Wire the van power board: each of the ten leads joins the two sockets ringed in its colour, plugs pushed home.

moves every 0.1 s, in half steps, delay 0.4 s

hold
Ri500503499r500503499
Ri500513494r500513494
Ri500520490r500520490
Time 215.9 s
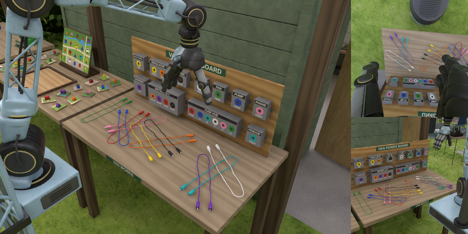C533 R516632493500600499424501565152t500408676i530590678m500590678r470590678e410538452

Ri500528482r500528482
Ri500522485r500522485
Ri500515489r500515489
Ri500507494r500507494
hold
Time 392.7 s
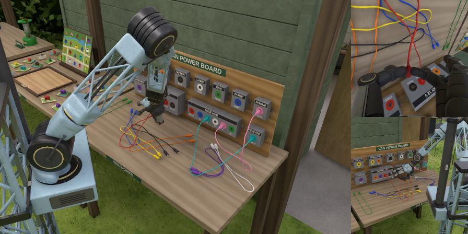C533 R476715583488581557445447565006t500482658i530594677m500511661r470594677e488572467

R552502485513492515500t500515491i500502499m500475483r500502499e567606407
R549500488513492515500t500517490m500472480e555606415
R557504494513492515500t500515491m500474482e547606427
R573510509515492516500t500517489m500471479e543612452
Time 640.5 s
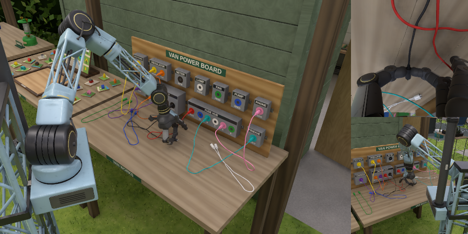C533 R502740564525597498537493593005t500482656i530606671m500511659r470606671e403593554

R468416510519464497500t500519488i500497501m500470477r500502499e467428428
R479436525521460497500t500521487i500498501m500467474r500500499e496436433
R486446535520458498500t500522486i500499500m500466473r500499500e524436432
R487446542523456501500r500499500e552432423
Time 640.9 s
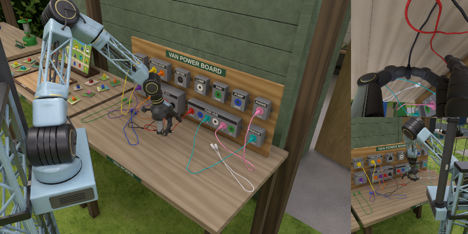C533 R494720558526597504530488595006t500482657i530596676m500512660r470598676e393578543

R488442552527450503500t500521486r500497501e567438422
R490440560531446507500e572454437
R490436572534440510500e573474458
R496436576533438513500e576496488
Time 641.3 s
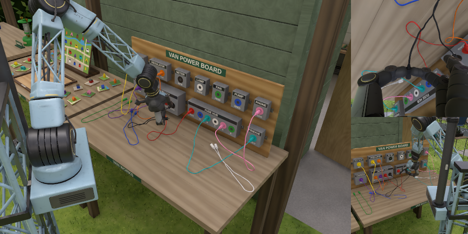C533 R489706564523594525501474596005t500483657i530594676m500512660r470598675e391563527

R505442577532440517500
R516450577526444520500
R530462581522450518500
R540472580518462516500
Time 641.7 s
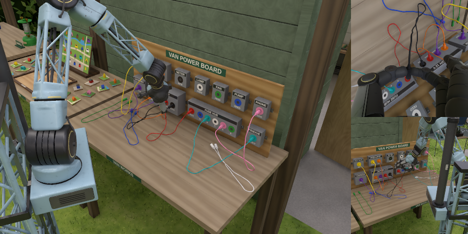C533 R486693578503586551466453581005t500483657i530594676m500512660r470595676e405553514

R546486572511478512500
R545494562
R540498550501498501500
R532500538501500501500
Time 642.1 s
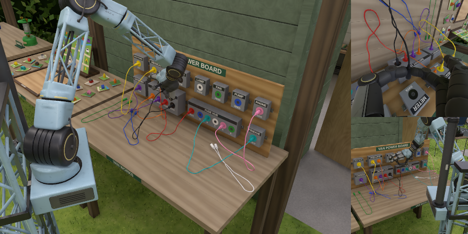C533 R490683595472575560446436555005t500483657i530594676m500512660r470595676e421559520

R527502527m500467474r500499501e516524521
R518502516t500518489i500497502m500471479r500496502
R508500509t500515491i500493503m500475483r500492503
Rt500511493i500493503m500480487r500494502
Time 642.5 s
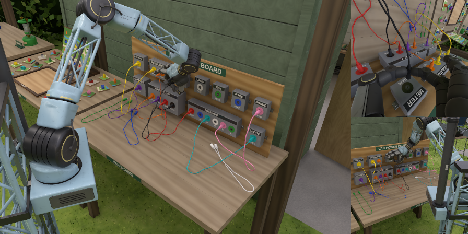C533 R498682607465573559444433549005t500483657i530594676m500512660r470595676e431568529

Rt500510495i500498501m500482490r500497501
Ri500503499m500482489r500502499
Ri500505498r500504499
hold
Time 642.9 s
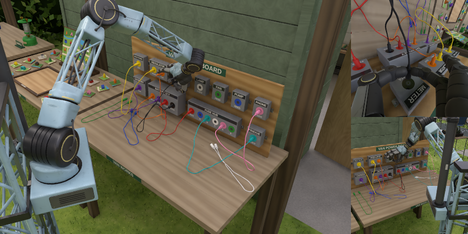C533 R502682610465572560445432549005t500483657i530590678m500512660r470590678e434572532

Ri500503499r500503499
hold
R503498503
R505496506499498501500
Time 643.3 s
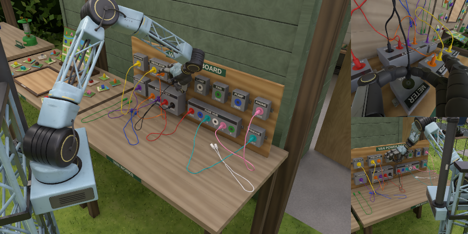C533 R502682610465572560445432549006t500482658i530591678m500512661r470592678e434572532

R507496507499496501500
R508498506499496501500
R508498506499496501500
R508498509499496501500
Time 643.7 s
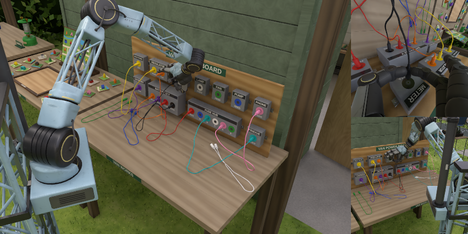C533 R502682611465572560445432549006t500482658i530594677m500512661r470593677e434572532

R507500510
R505502509
R504502507
R504502510500500500500
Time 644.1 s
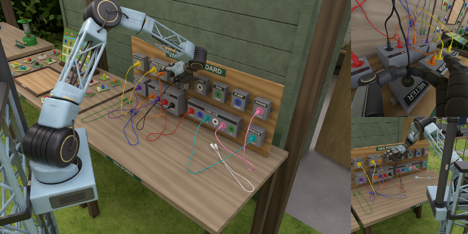C533 R504681612462573557444433548006t500482658i530594677m500512661r470593677e436574533

R505502509
R507500507
R510498508
R509498510t500512493i500501499m500480487r500501499
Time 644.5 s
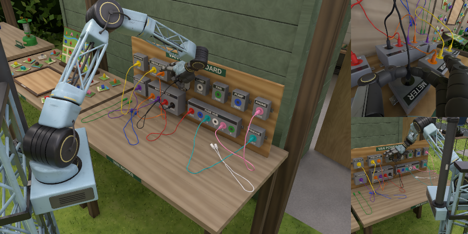C533 R505682614461573557444432548006t500482658i530594677m500512661r470593677e438576534

R511500512t500515491m500477484
R512500513t500517489m500473481
R513498515t500519487m500471478
R515498516t500521486m500468474
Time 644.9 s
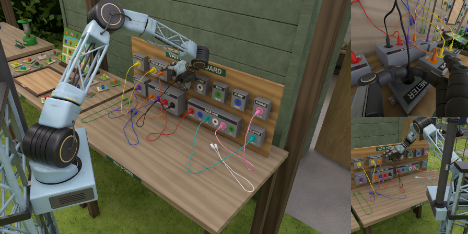C533 R506682615461573557444433548006t500482658i530594677m500512661r470593677e438578535

R513498515t500522485m500466472
R516498518
R501500501500500500500
Rm500466473
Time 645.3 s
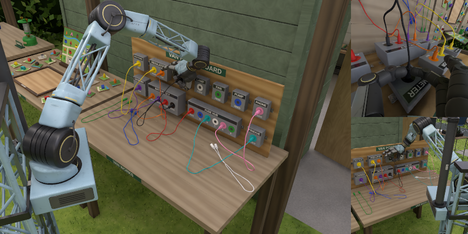C533 R507682617461573557444433549006t500482657i530595676m500511660r470594676e439579536

hold
hold
hold
hold
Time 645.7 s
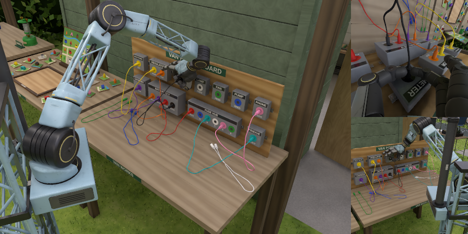C533 R507682617461573557445432549006t500482657i530595676m500512660r470594676e440579536

R501500501501500499500
hold
hold
hold
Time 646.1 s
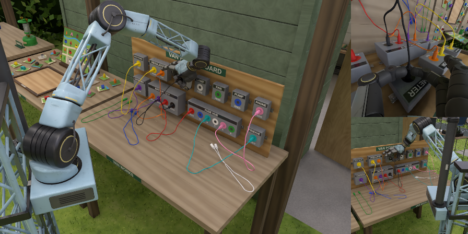C533 R507682617461573556444433549006t500482657i530595676m500512660r470594676e440579536

Rt500517490m500473481
Rt500506497m500489495
R503500503t500499500m500499500
Rm500501500
Rt500499500
R497502500t500499500m500501500
R482500484t500497500m500502500
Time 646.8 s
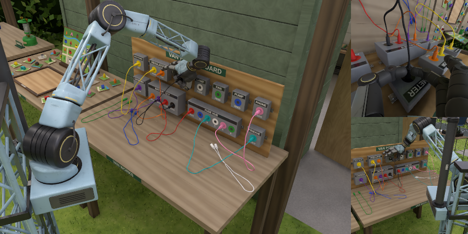C533 R507682617461573557444433548006t500482658i530595676m500512661r470594676e440579536

R466500463t500495500i500510495m500506500r500510495
R448498440t500495500i500517491m500507499r500517491
R436492421t500499500i500517491m500503499r500517491
R438474408t500498500i500516489m500503499r500516490
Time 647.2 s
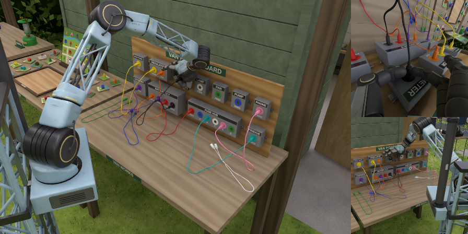C533 R507682617461573557444433548010t500480658i530595676m500514661r470594676e440579536

R445458401t500496500i500514490m500504500r500514490
R448456396496500498500t500497500i500511491r500511491
R445472398492500494500t500499500i500507494r500507494e447438427
R439514415484500488500e439454448
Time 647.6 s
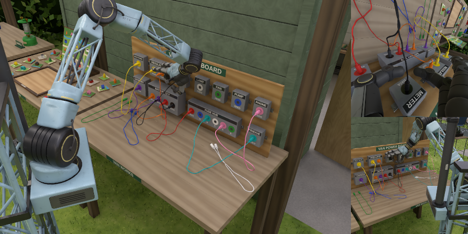C533 R495681603462572557444432548019t500476658i530611668m500519660r470610668e433569529

R435560435475502479500t500503501m500498500r500502498e436472472
R437590452470502473500t500506501i500505496m500495500e434488493
R440602460469504472500r500501499e432500511
R441604465469504472500t500501500m500499500
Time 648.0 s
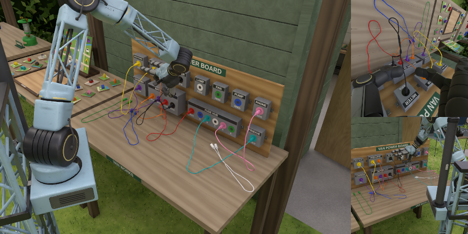C533 R484674582465575556442436550026t500474657i530620661m500523660r470623658e423554513

R442604466467504470500t500505497i500502498m500491496r500498502
R444604465467504470500t500499500i500502498m500499500r500501500
R445606466469506472500t500500499m500498499
R452604471474504478500t500507497i500500499m500489495r500496503
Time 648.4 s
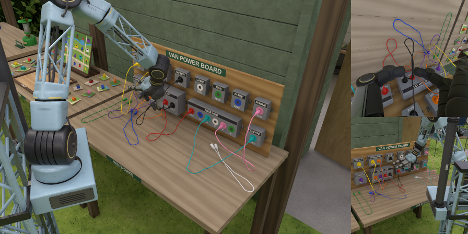C533 R471693572481590540434458562017t500479658i530622659m500519660r470624657e409551510

R460598477480502483500t500500501i500503497m500501501r500500499
R474586483488502490500t500503499i500503498m500496499r500499501
R484572488t500498502i500505496m500507504r500503498
R493552493i500505496
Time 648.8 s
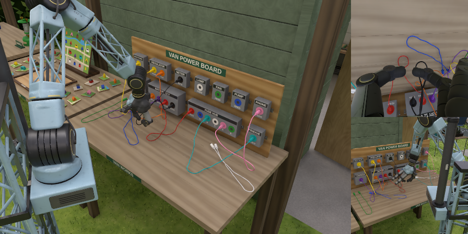C533 R460716565501598520431486571013t500479657i530621660m500516659r470625657e394557520

R497536497e512522525
R497518500e504514513
Ri500501499
hold
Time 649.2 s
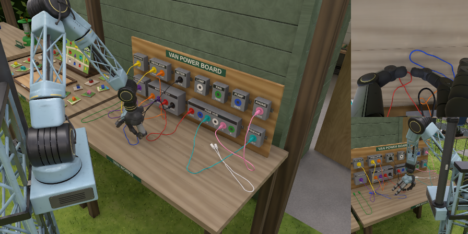C533 R455733561507599512431496572008t500482657i530623659m500514659r470625657e389567532

R501498499
R500502500
R499510501
R497520500
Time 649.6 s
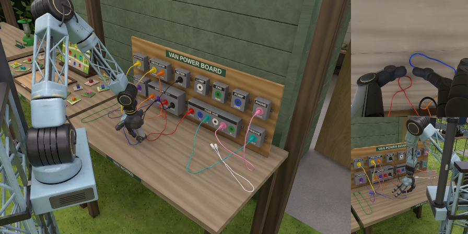C533 R454737561507599513431496572012t500481658i530623659m500517660r470625657e390570535

R496530501500498500500
R496534501
R496530501
R497524500
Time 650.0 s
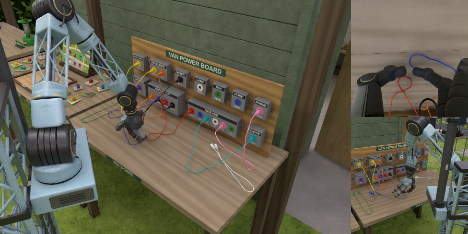C533 R454738561507599513431496572013t500481658i530623659m500517660r470625657e391570535

R500518500
R500514500
R500508500
hold
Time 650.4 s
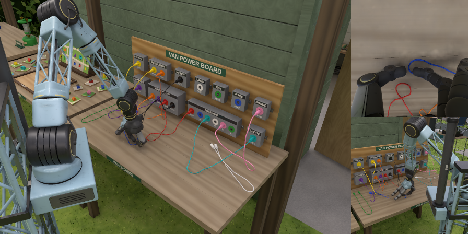C533 R453745562507599513430496571013t500481658i530623659m500517660r470625657e393575540

Rt500503501m500496500
Rt500504501m500495500
hold
Rt500503501m500495500
Rt500503501m500496500
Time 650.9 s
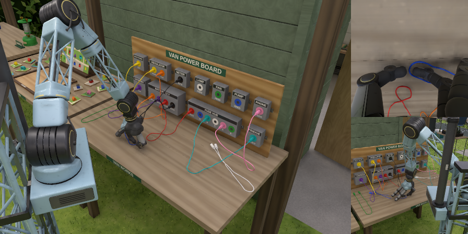C533 R453747561507599513430496571012t500481657i530623659m500517660r470625657e394577542

Rm500496500
Rt500503501m500496500
Rt500503501m500496501
Rt500503501m500496501
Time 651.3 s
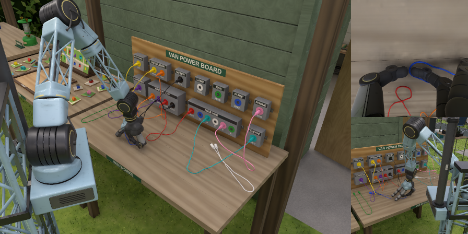C533 R454747561507599513430496571003t500485657i530623659m500512660r470625657e394577542

Rt500503501m500495500
Rt500499500m500499499
Rt500502499i500500499m500495497r500499501
Rt500505497i500496503m500491494r500495504
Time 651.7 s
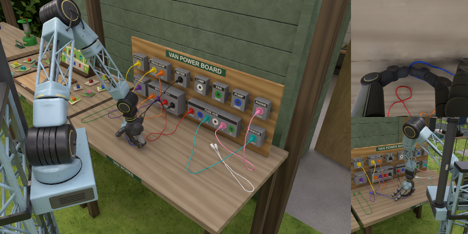C533 R454747561507599513430496571000t500488657i530623659m500508660r470625657e394577542

Rt500507497i500493506m500488494r500491508
Ri500493506
Ri500492506r500492506
Ri500492506m500488493r500492506
Ri500492506r500492506
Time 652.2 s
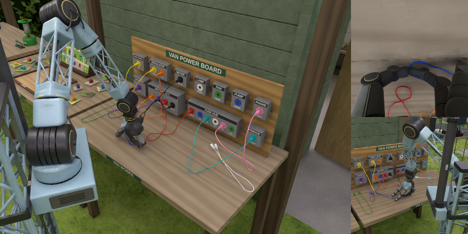C533 R453747561507599513430496571000t500488657i530620661m500508660r470623658e394577542

Ri500492506r500492505
Rt500512493i500494504m500480487r500498501e504500502
Rt500519487m500470476r500501499e520492495
Rt500522484m500467471r500498501e530488491
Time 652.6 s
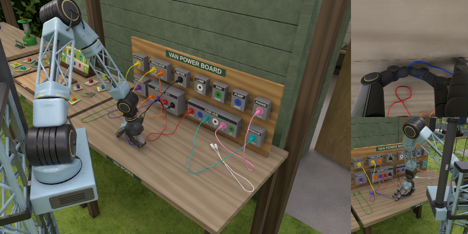C533 R453747561506599513430495571000t500488657i530616664m500507660r470613667e395577541

Ri500495504m500466471r500495503e533488489
Rt500522484i500495504e533488489
Rr500495503e533490489
Rt500523483i500494504m500466470e534490490
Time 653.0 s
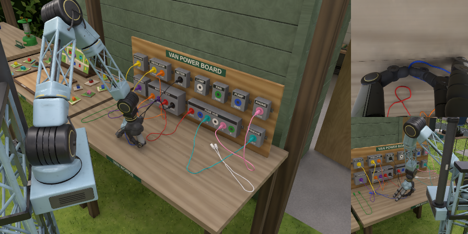C533 R453747562505599514430494571000t500488658i530614666m500507660r470608670e397575541

Re534492490
Re533494492
Rm500465470e532494490
Ri500492505e530496491
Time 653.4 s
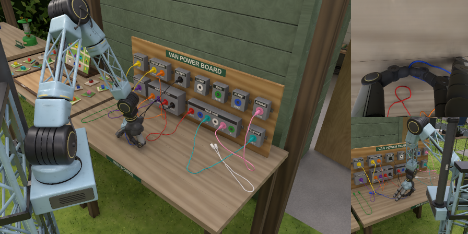C533 R453747562505599514430494571000t500488658i530614666m500507661r470604672e406572537

R501502499e522494491
R501484499e491488490
R500462497t500523483i500492505m500465469e457478482
R496434498i500492505e439462463
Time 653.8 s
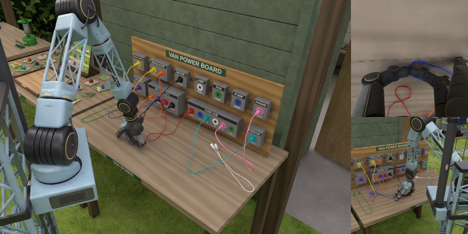C533 R453747562506599514430494571000t500489658i530614666m500507661r470603673e414569534

R497414500i500492504r500499500e439450445
R499406499t500522484m500466471e448444434
R499404499t500523482i500495502m500464468r500499500e455446427
R500402500i500495502r500497501e451452428
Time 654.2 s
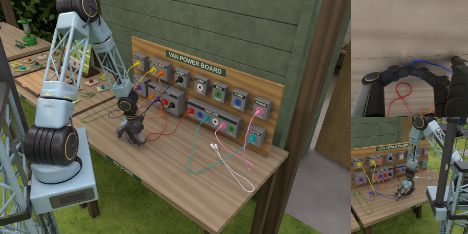C533 R453743562506599514430494571000t500489658i530607670m500507661r470601674e414566530

R500398500i500495502r500496502e447458427
R497394500499500501500r500496502
R497390500r500497501
R500388503501500501500e490458403
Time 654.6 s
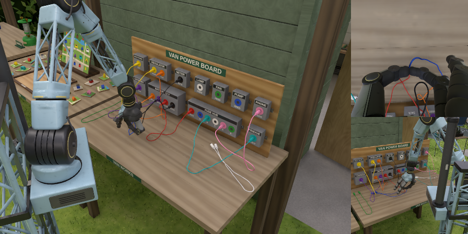C533 R453723562507599514430495571000t500489659i530599674m500507662r470600674e403554516

R500388506e508460398
R500392508e513468407
R498418513e510480437
R498460510
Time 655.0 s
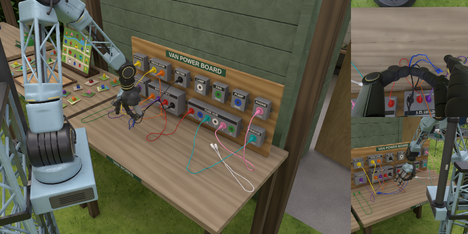C533 R453701562506599513430495571000t500489659i530595676m500507662r470596676e394545499

hold
hold
hold
hold
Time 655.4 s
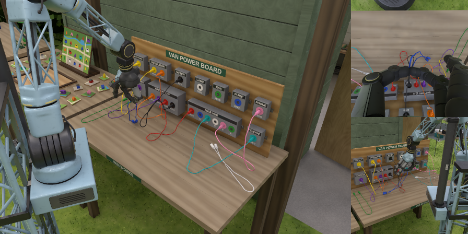C533 R453679563506599515430494571000t500489659i530594676m500507662r470595676e396538480

hold
hold
hold
hold
